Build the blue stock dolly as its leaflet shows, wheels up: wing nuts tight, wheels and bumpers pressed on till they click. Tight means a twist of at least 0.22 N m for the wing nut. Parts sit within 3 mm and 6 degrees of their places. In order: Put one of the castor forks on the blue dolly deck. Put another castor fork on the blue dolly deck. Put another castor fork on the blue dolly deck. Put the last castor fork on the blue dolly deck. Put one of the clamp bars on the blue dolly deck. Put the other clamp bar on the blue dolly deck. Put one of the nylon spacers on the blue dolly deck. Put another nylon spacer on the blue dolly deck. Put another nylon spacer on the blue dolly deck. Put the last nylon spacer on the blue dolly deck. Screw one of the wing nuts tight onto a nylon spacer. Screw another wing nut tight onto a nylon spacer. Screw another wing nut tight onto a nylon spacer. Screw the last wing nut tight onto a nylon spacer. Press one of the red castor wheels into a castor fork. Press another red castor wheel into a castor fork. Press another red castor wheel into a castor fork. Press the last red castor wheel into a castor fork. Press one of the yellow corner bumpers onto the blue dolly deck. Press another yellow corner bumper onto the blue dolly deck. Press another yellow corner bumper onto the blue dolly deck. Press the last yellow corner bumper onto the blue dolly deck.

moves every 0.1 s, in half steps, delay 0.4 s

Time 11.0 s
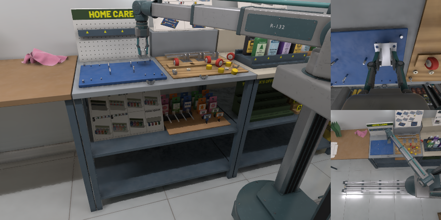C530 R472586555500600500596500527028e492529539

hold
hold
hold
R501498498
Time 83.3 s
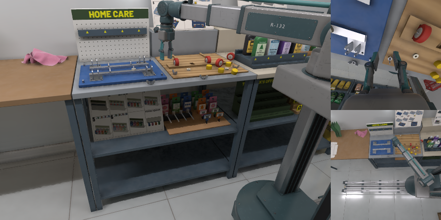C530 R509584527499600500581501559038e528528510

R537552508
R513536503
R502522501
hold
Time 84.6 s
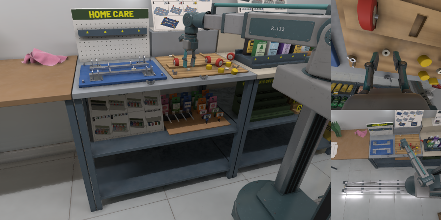C530 R537597534500600500587500549038e553539515

R500508500
hold
hold
R500500500501500498462
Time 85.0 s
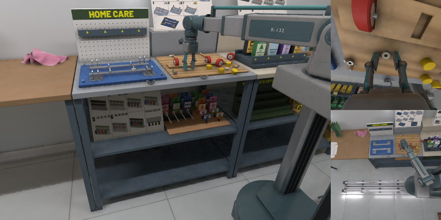C530 R537600534500600500587500549038e553542515

hold
hold
hold
hold
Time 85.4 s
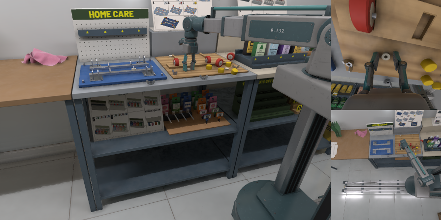C530 R537602534500600500587500549038e553543515

hold
hold
hold
R500474500
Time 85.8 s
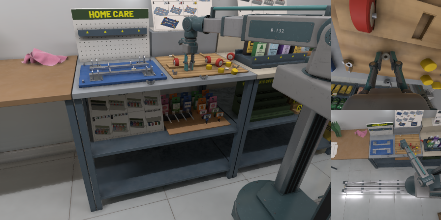C530 R537601534500600500587500549021e553543514

R493446499500496500500
R466412501500492500500
R431396504500488500500
R389410509500486500500
R356438512499484502500
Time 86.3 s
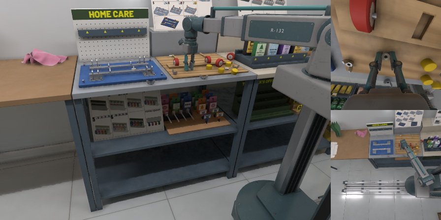C530 R537601534501600500587500549021e553542514

R336470511499484502500
R328488512499484502500
R325496512500484500500
R325498512500484500500
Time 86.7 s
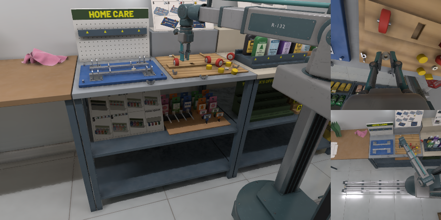C530 R528586534500600500584499554021e544529515

R325500512502484501500
R328502512500484503500
R336508511500486503500
R355516510499488502500
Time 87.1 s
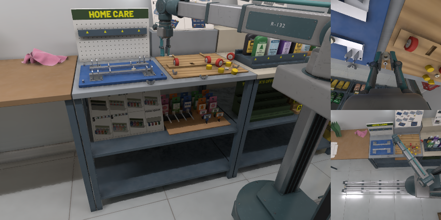C530 R500582536500600500579500561021e519526519

R393528507500490500500
R435534502
R470528502
R490518500
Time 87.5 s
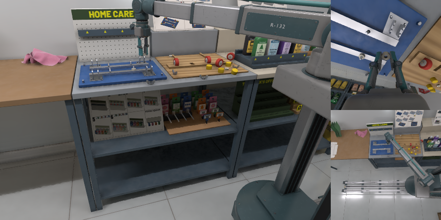C530 R472582538500600500573500568021e491526523

R497508500
R500504500
hold
hold
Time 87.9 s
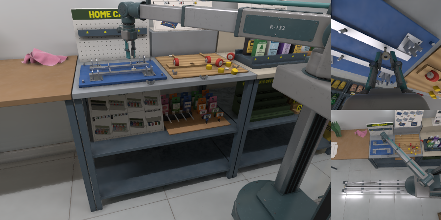C530 R457587539501600500570500571021e478530524

hold
R500502500
R501506498
R501512498
R501514498
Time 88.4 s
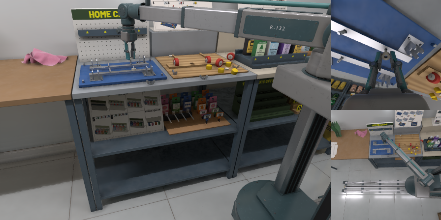C530 R457588539500600500570500571021e477531524

R500514500
R500514500
R500514500
R500516500
R500514500
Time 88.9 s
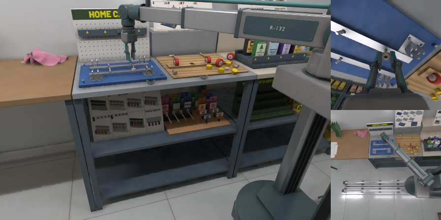C530 R457589539500600500570500571021e478533524

R500514500
R500514500
R500514500
R500514500
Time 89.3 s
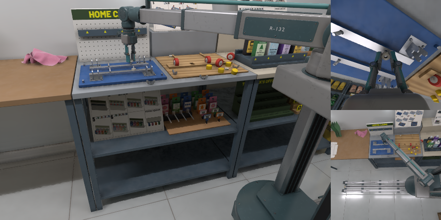C530 R457592539500600500570500571021e478535524

R500514500
R500512500
hold
hold
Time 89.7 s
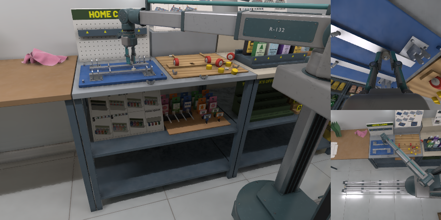C530 R457594539500600500570500571021e478537524

R500504500500500500515
hold
hold
hold
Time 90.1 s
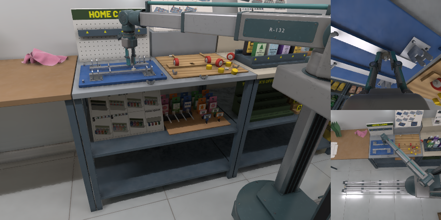C530 R457596539500600500570500571021e478538524

hold
hold
hold
hold
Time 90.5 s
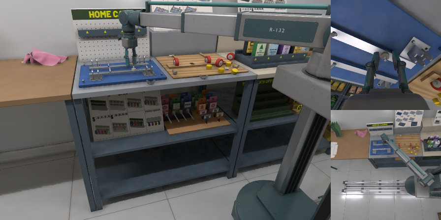C530 R457596539500600500570500571036e478538524

R503474500
R514446498500502500505
R557426499500508500500
R605426499500514500500
R647448501500518500500
R668468500500520500497
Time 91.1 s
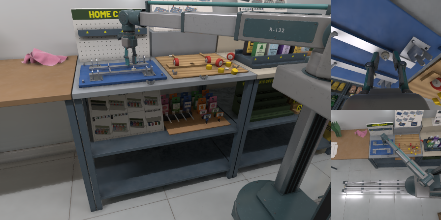C530 R457594539500600500570500571036e478538524

R676488499500520500500
R679496498500520500500
R679500498500522500500
R681500497500522500500
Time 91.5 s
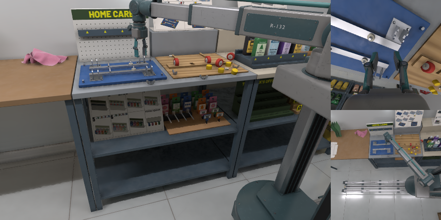C530 R475583539500600500575500566041e491528524

R681500497500522500500
R679500498498522499500
R679500498500522497500
R679500498500522497500
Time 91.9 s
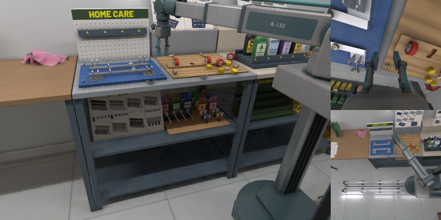C530 R505582539499600500583500556038e519526522

R681500500501520498500
R681500500501520498500
R681502500500520500500
R678504497498522499500
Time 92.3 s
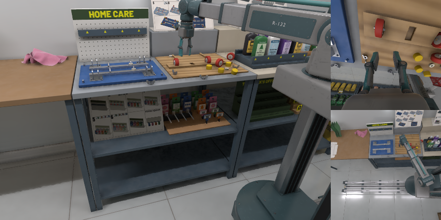C530 R535582539499600500589501545038e547527520

R671508497498520499500
R654516499500518497500
R614526498
R571532500501508498500
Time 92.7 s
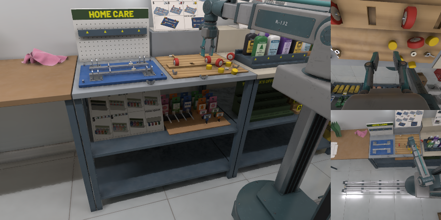C530 R565582539499600500594501534038e574527517

R533528500
R512520501
R504512501
hold
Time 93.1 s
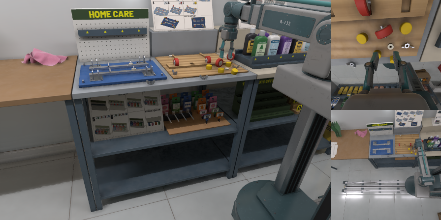C530 R589585538499600500597501525038e597529515

hold
hold
R500514500500500500496
R500530500
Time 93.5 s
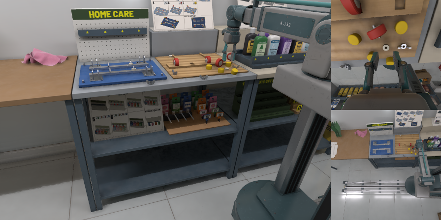C530 R591589539499600500597500524038e600532515

R500548500
R500556500498498499507
R500552500
R500542500
R500528500
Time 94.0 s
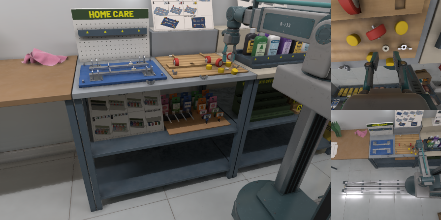C530 R591591539500600500597500524037e600534515

R500518500
hold
hold
hold
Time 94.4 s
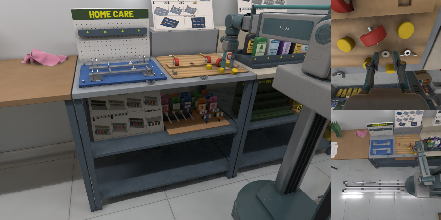C530 R591599539500600499597500525034e600541515

R500500500502500501466
hold
hold
hold
hold
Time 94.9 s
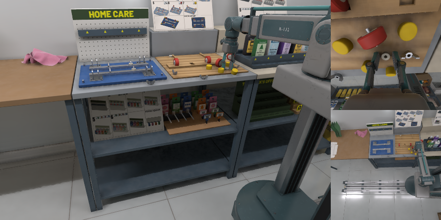C530 R591601539500600500597500525034e600543516

hold
hold
hold
hold
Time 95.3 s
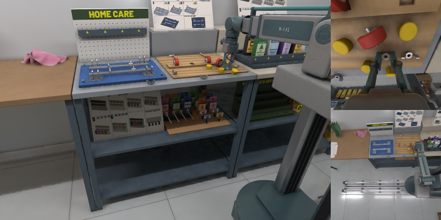C530 R591601539500600500597500525020e600543515

hold
R500472500
R493440499500498500500
R462406493500490500500
R426396485498484499500
R382414476498478499500
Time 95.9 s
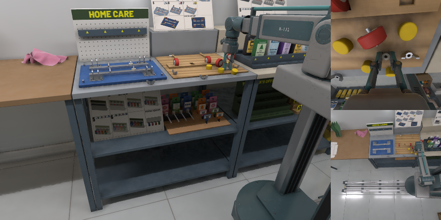C530 R591601539500600500597500525019e600543515

R351444469500476500500
R331474466500474500500
R324490466500474500500
R322498464499474502500
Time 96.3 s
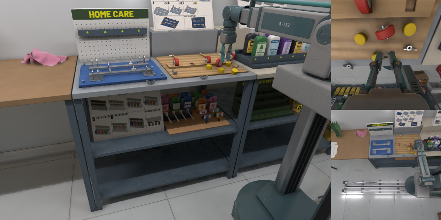C530 R584587537500600500595500530019e596532514

R322500464499474502500
R322500464499476502500
R319502465499476502500
R319502465499474502500
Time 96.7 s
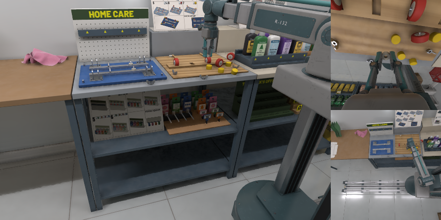C530 R557582532501600500590499544019e574526511

R322502464499474502500
R322500464499474502500
R322500464499474502500
R322500464500474503500
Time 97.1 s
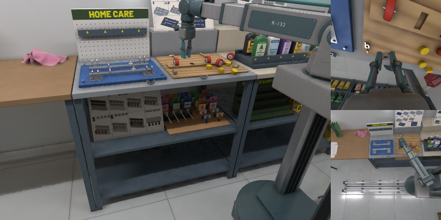C530 R528582526501600500583499556019e548526508

R322500464502474501500
R322500464500474500500
R322500464500474500500
R324502466499476502500
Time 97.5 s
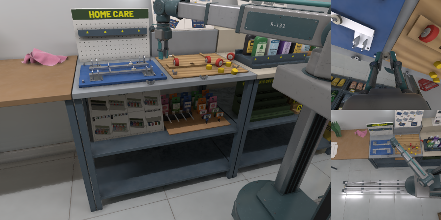C530 R498582520501600500573500568019e521526505

R326502465499476502500
R332508467499476502500
R348514470499480502500
R388526478500484503500
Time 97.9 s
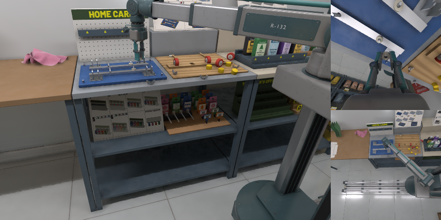C530 R468582514501600500562499578019e493526502

R430532486
R468530492
R487520497500498500500
hold
